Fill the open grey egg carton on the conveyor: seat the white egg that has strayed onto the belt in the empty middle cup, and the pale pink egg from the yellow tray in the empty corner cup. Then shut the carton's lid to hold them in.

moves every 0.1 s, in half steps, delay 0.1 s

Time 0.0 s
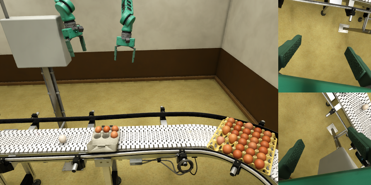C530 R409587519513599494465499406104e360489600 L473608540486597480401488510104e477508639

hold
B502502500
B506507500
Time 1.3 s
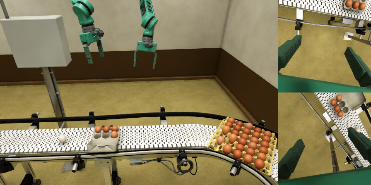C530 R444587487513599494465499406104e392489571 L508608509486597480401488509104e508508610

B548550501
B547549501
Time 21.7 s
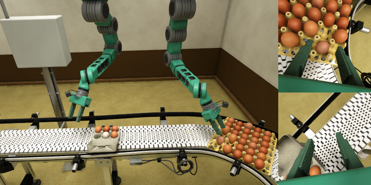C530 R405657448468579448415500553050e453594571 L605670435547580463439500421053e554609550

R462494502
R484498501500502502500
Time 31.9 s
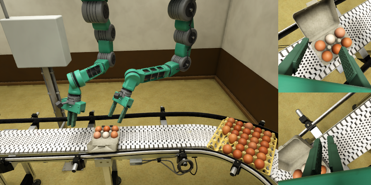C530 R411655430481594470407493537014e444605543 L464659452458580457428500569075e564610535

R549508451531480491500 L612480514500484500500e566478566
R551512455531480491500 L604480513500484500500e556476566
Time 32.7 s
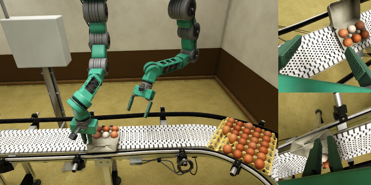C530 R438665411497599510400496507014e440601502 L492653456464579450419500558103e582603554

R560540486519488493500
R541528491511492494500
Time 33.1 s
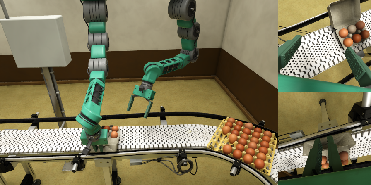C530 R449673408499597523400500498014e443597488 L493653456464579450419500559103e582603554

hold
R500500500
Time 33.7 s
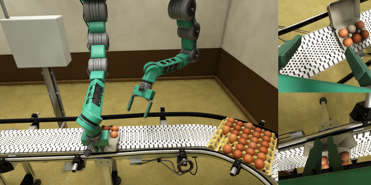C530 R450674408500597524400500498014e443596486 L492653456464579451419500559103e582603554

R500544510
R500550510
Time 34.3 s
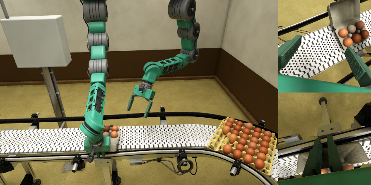C530 R450686411499597524400500497014e443598487 L492653456464579451419500559103e582603554

hold
hold
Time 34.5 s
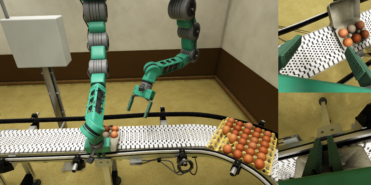C530 R449688412499597524400500497014e443598487 L492653456464579451419500559103e582603554

hold
R501492506
R502484510500502500500
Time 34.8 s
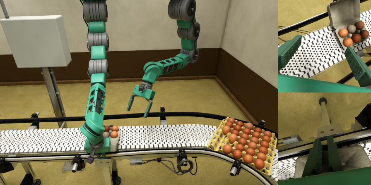C530 R449688412499597524400500497014e443598487 L492653456464579451419500559103e582603554

R500478512
R500472510496500499500
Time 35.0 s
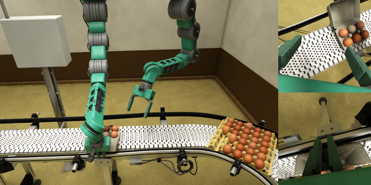C530 R450686413500597523400500498014e443599489 L492653456464579451419500559103e582603554

R500458514492500499500
R500446522488500500500
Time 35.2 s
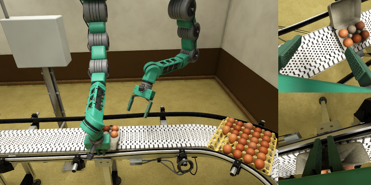C530 R450683413500597522400500498014e443600491 L492653456464579451419500559103e582603554

R500440535484500501500
R499438545480500499500
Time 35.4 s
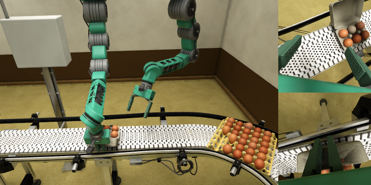C530 R450678415500598518400500498014e443601498 L492653456464579451419500559103e582603554

R499444553478500500500
R498452559474500500500
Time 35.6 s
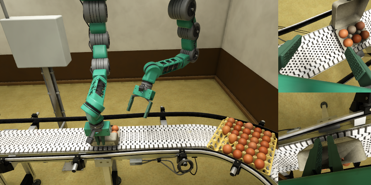C530 R450671420500599510400500498014e442603508 L492653456464579451419500559103e582603554

R498464563471500499500
R499472567467500499500
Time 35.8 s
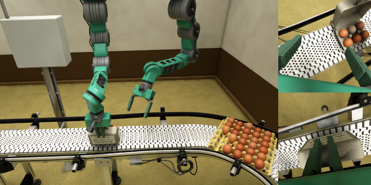C530 R449666426500600501400500498014e441605520 L492653456464579451419500559103e582603554

R499484569465500500500
R501496569463500498500
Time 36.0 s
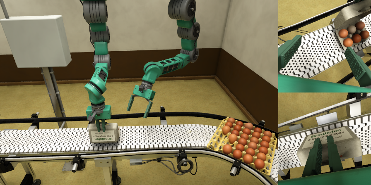C530 R449662432500599489400500498014e440605533 L492653456464579451419500559103e582603554

R500508563463500498500
R498518559462500500500
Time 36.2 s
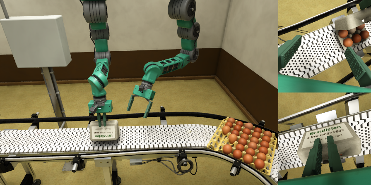C530 R449662439501597476400500498014e438603548 L492653456464579451419500559103e582603554

R497528557462500500500
R499536557464500500500
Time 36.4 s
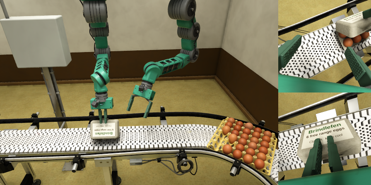C530 R449663446501593464400500498014e436598562 L492653456464579451419500559103e582603554

R499538545469500499500
R500536535478500500500e476476551 Le500498500
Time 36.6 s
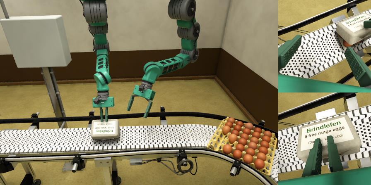C530 R449667452501588452400500498014e432592573 L492653456464579451419500559103e582603554

R500532522488500500500e482490527
R501528516494500499500e490498512
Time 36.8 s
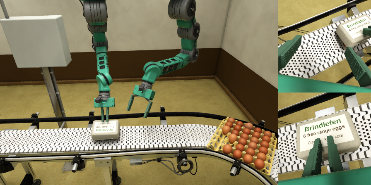C530 R448671456501583445400500498014e430589579 L492653456464579451419500559103e582603554

R500526512
R500522512
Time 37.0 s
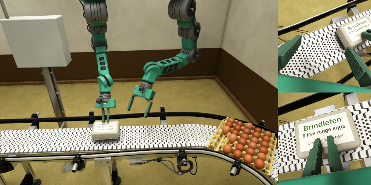C530 R449673457501582443400500498014e429589580 L492653456464579451419500559103e582603554

hold
R500504502
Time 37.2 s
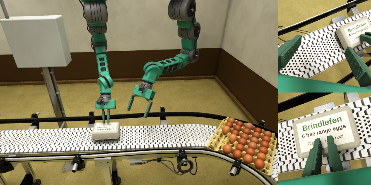C530 R449676459501582442400500498014e428589581 L492653456464579451419500559103e582604554

hold
hold
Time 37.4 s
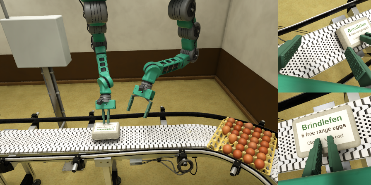C530 R449676459501582442400500498014e428589581 L492653456464579451419500559103e582603554

R500494502502500500540
R501480504502500500540
R495454507500500500540
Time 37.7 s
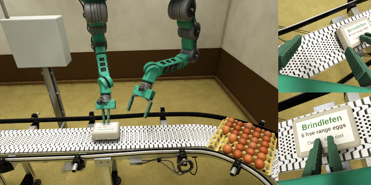C530 R449675459501582443400500498014e428589581 L492653456464579451419500559103e582603554

R488436510500502500540e507480531 Le500498500
R466426518498514500540e513470538
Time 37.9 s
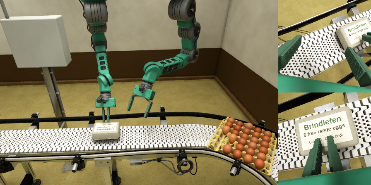C530 R448671460501582443400500498014e428587583 L492653456464579451419500559103e582604554

R447428523496526501540e517458542
R436436529494530503540e529450542
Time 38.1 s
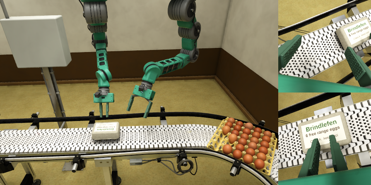C530 R445664461499582442400501502026e429584587 L492653456464579451419500559103e582603554

R438448527494528503540e542456535
R455464520496520501540e540468524
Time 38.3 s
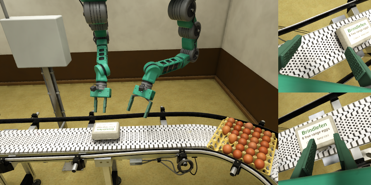C530 R439656464492580441401500513044e432579591 L492653456464579451419500559103e582603554

R471476511498514500540e529480513
R485490505498506500540e513492506
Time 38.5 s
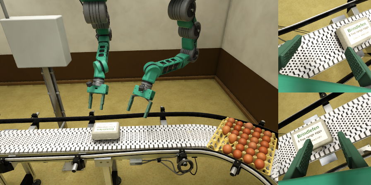C530 R434652466487580441402500521062e437575595 L492653456464579451419500559103e582603554

R492496501500502502533e505498503
R498500500500500500500e498500500
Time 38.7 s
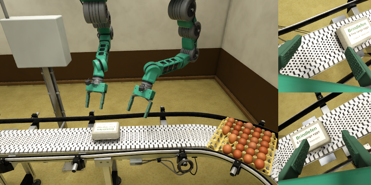C530 R432651467486579441403500523080e439574595 L493653456464579451419500559103e582603554

Re498500498
hold
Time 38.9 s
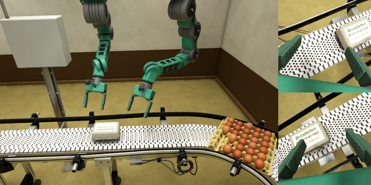C530 R432651467485579441403500523098e439574595 L492653456464579451419500559103e582603554

hold
hold
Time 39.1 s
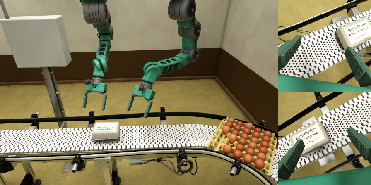C530 R432651467485579441403500524104e439574595 L492653456464579451419500559103e582603554

hold
hold
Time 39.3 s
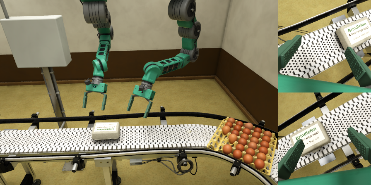C530 R432651467485579441403500524104e439574595 L492653456464579451419500559103e582603554

hold
hold
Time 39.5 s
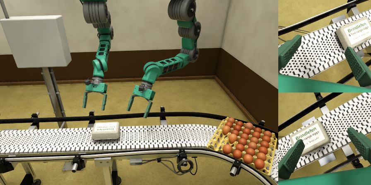C530 R432651467485579441403500524104e439574595 L492653456464579451419500559103e582603554

hold
hold
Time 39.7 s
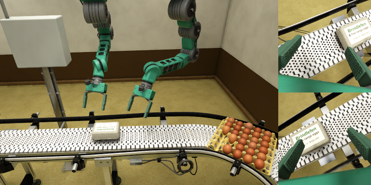C530 R432651467485579441403500524104e439574595 L492653456464579451419500559103e582603554

done
